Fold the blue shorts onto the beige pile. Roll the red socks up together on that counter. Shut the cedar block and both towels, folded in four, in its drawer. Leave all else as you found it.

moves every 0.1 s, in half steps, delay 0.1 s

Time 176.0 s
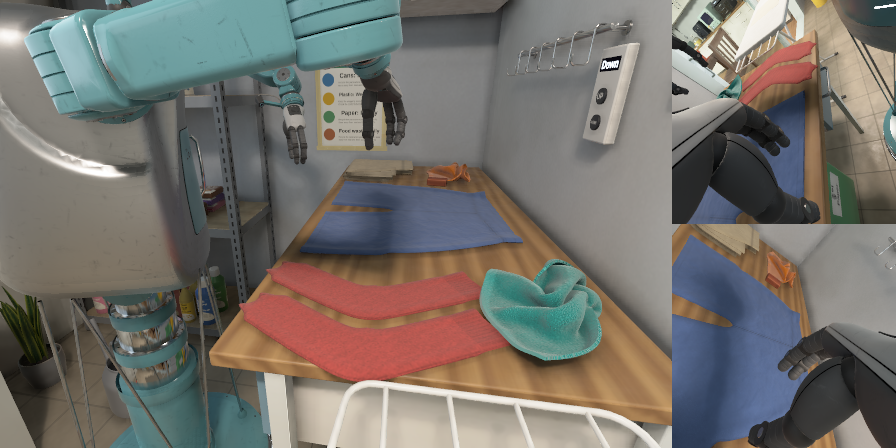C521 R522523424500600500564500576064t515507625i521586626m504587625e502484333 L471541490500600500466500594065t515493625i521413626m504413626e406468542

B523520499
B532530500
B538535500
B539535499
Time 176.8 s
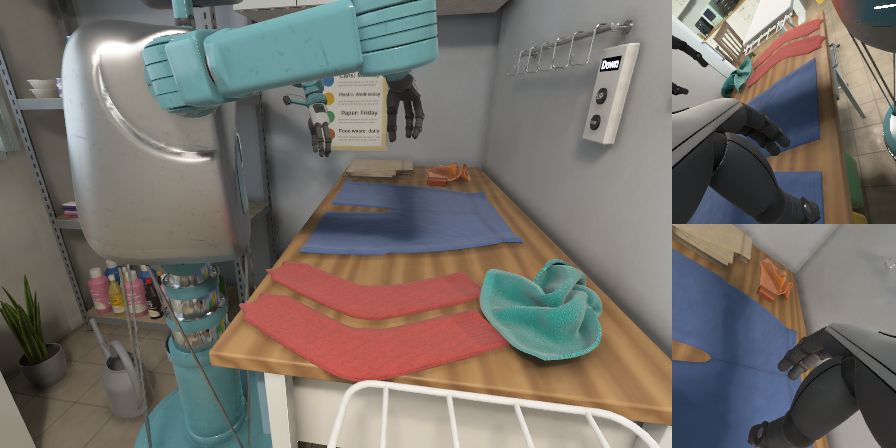C521 R539523454500600500565500576064t515507625i521587626m504587625e518484363 L488541521500600500466500594065t515493625i521413626m504413626e423468572

hold
hold
hold
hold
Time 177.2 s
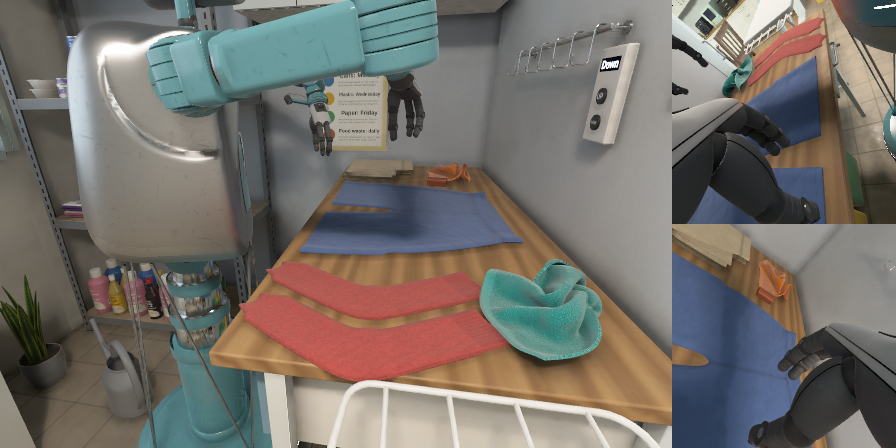C521 R538523453500600500565500576064t515507625i521587626m504587625e517484362 L488541520500600500467500594065t515493625i521413626m504413626e422468571

hold
hold
hold
R498502502502500504500
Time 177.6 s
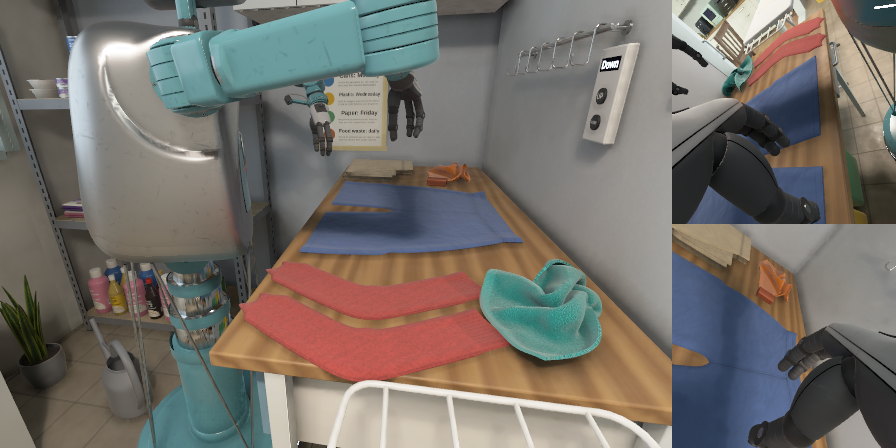C521 R538523453500600500565500576064t515507625i521587626m504587625e517484362 L488541520500600500466500594065t515493625i521413626m504413626e422468571

R493504505505502509500
R489506509508506517500
R485508512513508526500
R478508516516512534500
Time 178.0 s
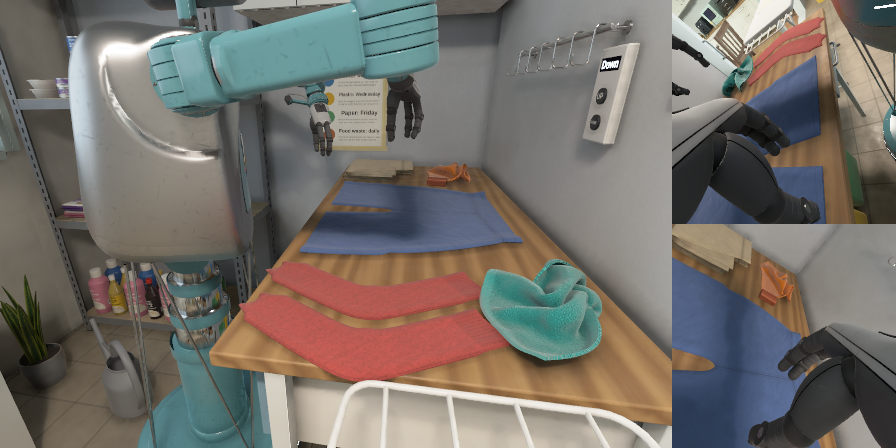C521 R536524455488599506567503574064t515507625i521587626m504587625e518486362 L488541520500600500466500594065t515493625i521413626m504413626e422468571

R475506521521514543500e500512498
R473500525525518549500
R475494527528522557500
R479486530531526564500e499526494
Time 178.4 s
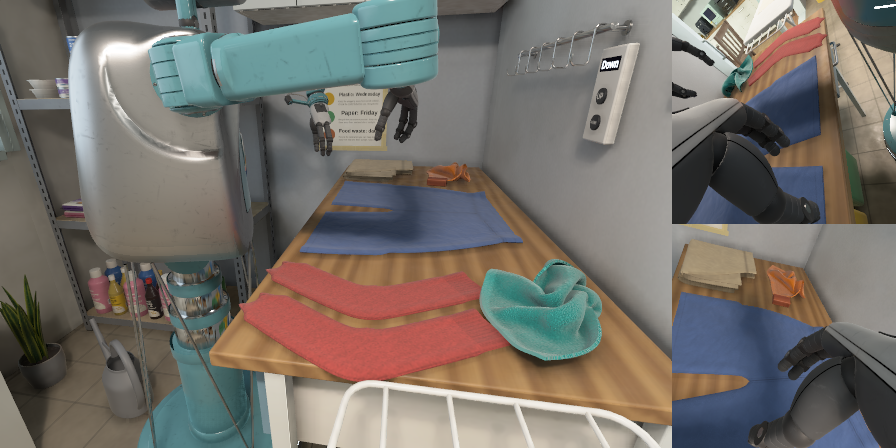C521 R530524460461589523572514568064t515507625i521587626m504587625e518490361 L488541520500600500466500594065t515493625i521413626m504413626e422468571

R484476532532530572500e499524494
R496464534535536578500e498528496
R513456532537540585500e497534492
R532448524538544589500e495534491
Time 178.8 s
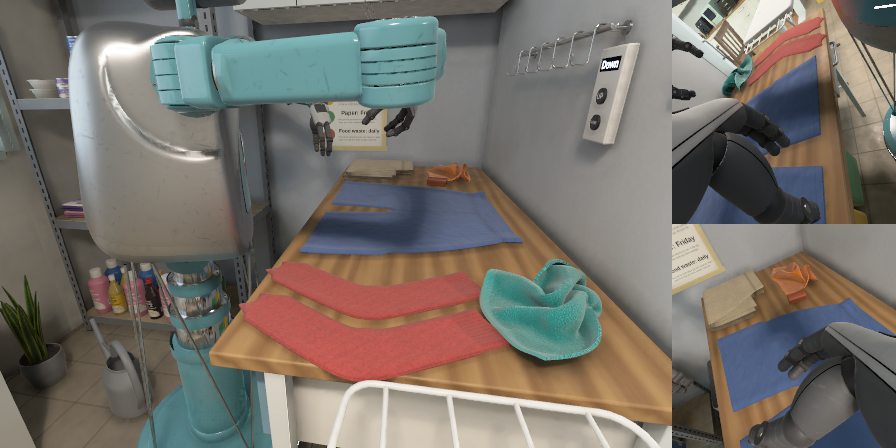C521 R526516469431549554572540556064t515507625i521587626m504587625e517496360 L488541520500600500466500594065t515493625i521413626m504413626e422468571

R555444516540546595500e493536489
R580446503541550601500e493538491
R606456488542552605500e491538489
R628468470544556608500e489536487
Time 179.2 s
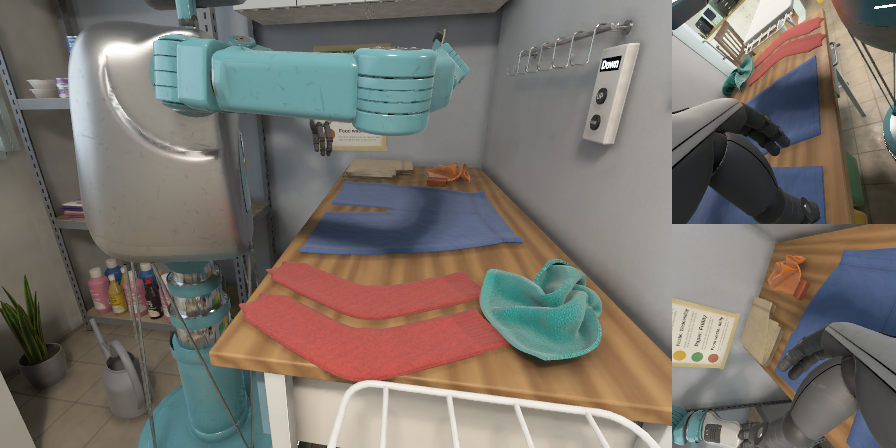C521 R541502472445481581550571550064t515507625i521587626m504587625e516503358 L488541520500600500466500594065t515493625i521413626m504413626e422468571

R644488452544556610500e487534487
R655512431544556612500e487536488
R659538413546558612500e487536490
R656558421548560612500e493536505
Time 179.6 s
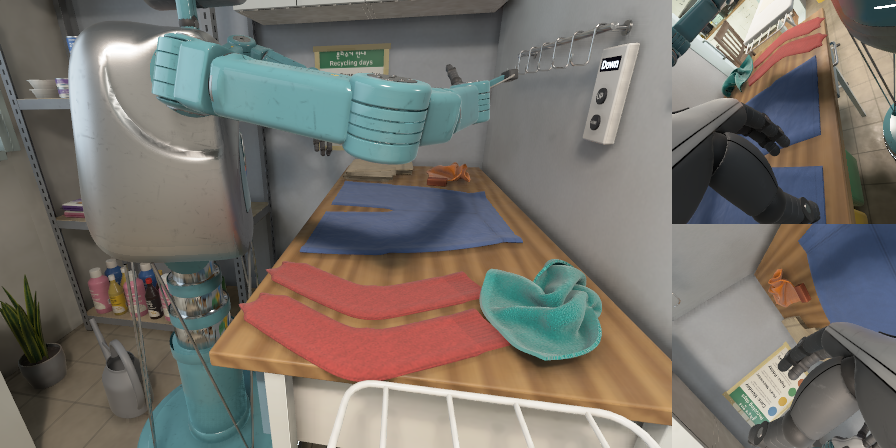C521 R580501458528436572504576565064t515507625i521587626m504587625e513511356 L488541520500600500466500594065t515493625i521413626m504413626e422468571

R634562469546558606500e510530539
R602560528542552595500
R566564562532544588500
R536572572527538586500e524506591
